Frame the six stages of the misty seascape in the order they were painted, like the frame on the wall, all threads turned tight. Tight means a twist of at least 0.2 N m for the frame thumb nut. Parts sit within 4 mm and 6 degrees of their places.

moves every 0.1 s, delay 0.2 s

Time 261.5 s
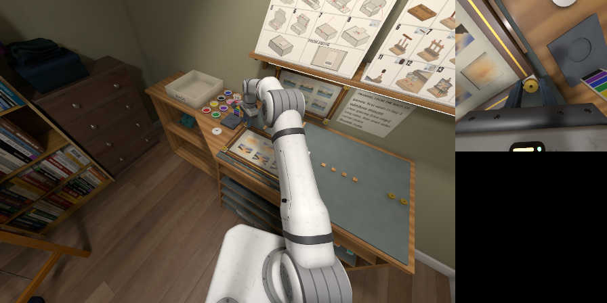C551 R529661429501600500447500585031e537569343

R500500500500442500500
R500500500499442500500
R500500500500441500500
R500500500500441500500
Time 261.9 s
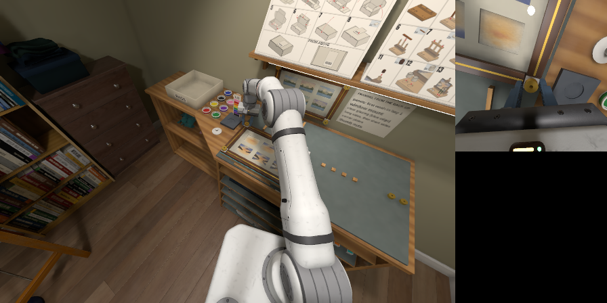C551 R529661429501600500401501512031e537569343

R500499499500442500500
R500499500500442500500
R500500500500441500500
R500500500500441500500
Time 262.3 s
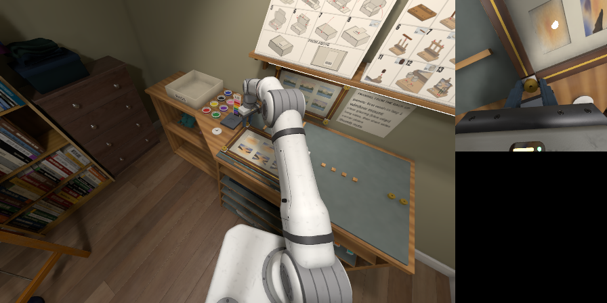C551 R529661429500600500428500431031e537569343

R500500500500442500500
R500499500500442500500
R500499499500441500500
R500500499500441500500
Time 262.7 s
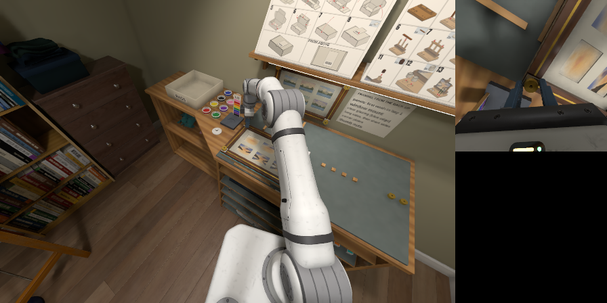C551 R529661429500600499508499400031e537570343

R500500500500442500500
R500500500500442500500
R500500500500445500484
R500499500501466500500
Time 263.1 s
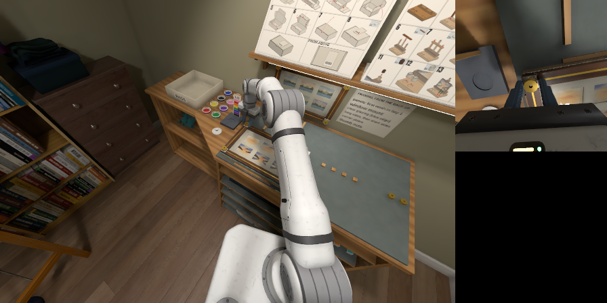C551 R529661429501600499582499443031e537570343

R500499500500488500500
hold
hold
hold
